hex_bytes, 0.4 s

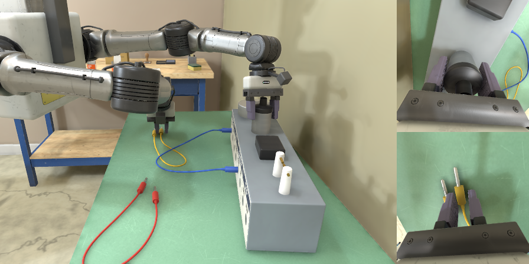R -127 405 1004, -2 94 34, 100 0 8, 21. L 178 267 766, 4 97 -25, -99 0 -14, 52. Base. Camera 1253, 1 39 92, 100 -1 0

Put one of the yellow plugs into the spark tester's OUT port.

7E380583F800800800C538008008008008008008D3800800800
